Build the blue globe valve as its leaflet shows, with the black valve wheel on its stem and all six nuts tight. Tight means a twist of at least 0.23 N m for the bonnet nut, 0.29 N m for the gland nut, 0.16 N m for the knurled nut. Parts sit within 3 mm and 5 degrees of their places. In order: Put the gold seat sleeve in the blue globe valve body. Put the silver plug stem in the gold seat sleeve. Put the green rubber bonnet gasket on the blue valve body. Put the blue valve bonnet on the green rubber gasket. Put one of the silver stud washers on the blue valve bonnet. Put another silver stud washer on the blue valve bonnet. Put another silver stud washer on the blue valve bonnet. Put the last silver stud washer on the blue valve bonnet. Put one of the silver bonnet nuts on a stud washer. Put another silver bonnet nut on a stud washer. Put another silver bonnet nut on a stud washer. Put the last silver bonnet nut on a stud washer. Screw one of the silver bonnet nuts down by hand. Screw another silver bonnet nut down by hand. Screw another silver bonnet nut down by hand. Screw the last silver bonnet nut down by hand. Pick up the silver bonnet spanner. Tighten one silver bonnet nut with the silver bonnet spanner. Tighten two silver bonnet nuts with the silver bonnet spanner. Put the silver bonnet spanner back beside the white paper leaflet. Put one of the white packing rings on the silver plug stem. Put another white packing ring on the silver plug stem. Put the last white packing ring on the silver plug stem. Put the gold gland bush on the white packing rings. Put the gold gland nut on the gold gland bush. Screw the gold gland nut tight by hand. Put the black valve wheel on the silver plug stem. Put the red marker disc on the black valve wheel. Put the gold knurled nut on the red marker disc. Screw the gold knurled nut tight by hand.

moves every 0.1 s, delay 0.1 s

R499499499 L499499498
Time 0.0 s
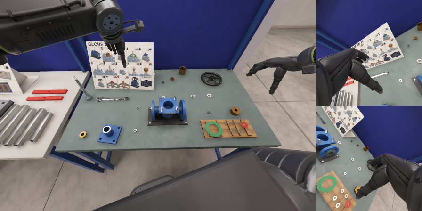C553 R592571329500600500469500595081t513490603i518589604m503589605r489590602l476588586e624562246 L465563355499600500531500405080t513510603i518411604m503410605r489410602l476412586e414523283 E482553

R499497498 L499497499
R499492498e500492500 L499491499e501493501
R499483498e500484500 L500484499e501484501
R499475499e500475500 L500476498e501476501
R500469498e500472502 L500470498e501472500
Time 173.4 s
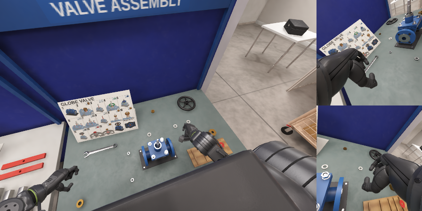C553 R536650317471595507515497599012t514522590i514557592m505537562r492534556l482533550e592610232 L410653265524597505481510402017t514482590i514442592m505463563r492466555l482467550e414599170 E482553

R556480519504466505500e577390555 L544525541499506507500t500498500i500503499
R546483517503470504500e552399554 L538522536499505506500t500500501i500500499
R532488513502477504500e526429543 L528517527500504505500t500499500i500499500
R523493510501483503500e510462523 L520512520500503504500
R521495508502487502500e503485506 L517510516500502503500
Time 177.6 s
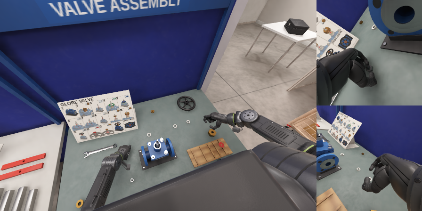C553 R571650328462592487440486578012t514522590i514557592m505537562r492534556l482533550e618582252 L451701302500600500478500402013t514479591i514442591m505463563r492466555l482467550e438626213 E482553

Li501505500
Li501505500
Lt500503500i500501500
Lt500500499i500502499m500500499r500500499
Lt501497498i500502498m500500497r500500497l501500498
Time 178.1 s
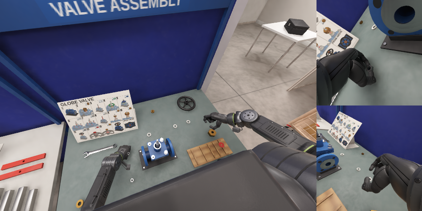C553 R571650328462592487440486578012t514522590i514557592m505537562r492534556l482533550e618582252 L451700302500600500478500402007t514476591i515448592m505463563r492466555l482467550e438626213 E482553

Lt501495498i500503499
Lm500500497
Li500503499m500500497r500500498l500500498
Li500504499r500500498
R499499499 Lm500500497r500500498l500500498
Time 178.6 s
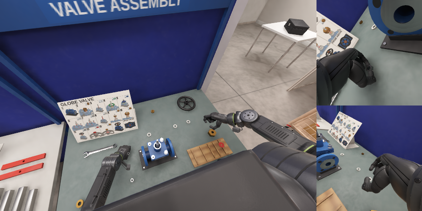C553 R571650328462592487440486578012t514522590i514557592m505537562r492534556l482533550e618582252 L451701302500600500478500402006t514475590i515449591m505463558r492466552l482467547e438626213 E482553

Lr500500498l500499498
L499498499
L499490499m500499498r499499499e494499497
L500478500e489498493
L500462500e488497489
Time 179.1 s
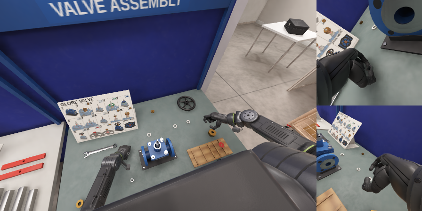C553 R571650328462592487440486578012t514522590i514557592m505537562r492534556l482533550e618582252 L451700302500600500478500402006t515475590i515449591m505463555r492466549l482466545e438626212 E482553

L500449500r500499499l500499499e490497487
L500440499
L499436499
L499434499
L499434499
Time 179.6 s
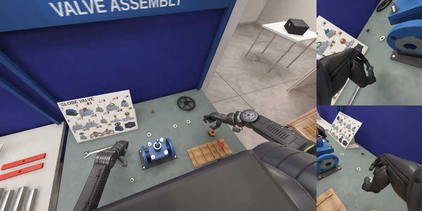C553 R571649328462592487440486578012t514522590i514557592m505537562r492534556l482533550e618582252 L451678303500600500478500402006t515474590i515449591m505462554r491465548l482465544e433625207 E482553

L499434499
L500434499
L501438500
L503441501e475496525
L514453502e444483537
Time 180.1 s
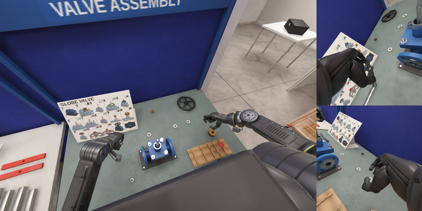C553 R571649328462592487440486578012t514522590i514557592m505537562r492534556l482533550e618582252 L452649302500600500478500402006t515474590i515449591m505462554r492465548l482465544e430624209 E482553

L530469504e428472552
L541494504e447474552
L545518504e487491537
L548534505e518507519
L550541505e534515510
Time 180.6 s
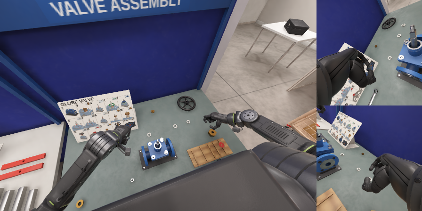C553 R571649327462592487440486578012t514522590i514557592m505537562r492534556l482533550e619582251 L465639304499600500479500402006t515474590i515449591m505462554r492465548l482465544e412617227 E482553

L547543504
L541542504e539514500
L532537503
L523530502
L514522500
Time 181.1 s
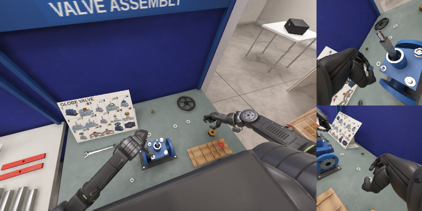C553 R570650328462592487440486578012t514522590i514557592m505537562r492534556l482533550e618582251 L483657307500600499479499402006t515474590i515449591m505462554r492465548l482465544e426623230 E482553

L508514499
L503507499
hold
hold
hold
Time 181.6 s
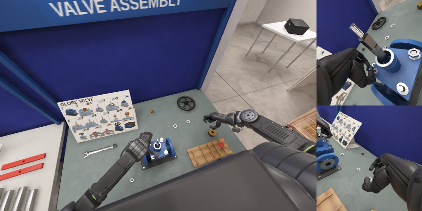C553 R570650328462592487440486578012t514522590i514557592m505537562r492534556l482533550e618582251 L487663307500600500478500402006t515474590i515449591m505462554r492465548l482465544e430624229 E482553

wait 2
L499500499
L499502498
L498503498
L498503498
L499503499
L499504499
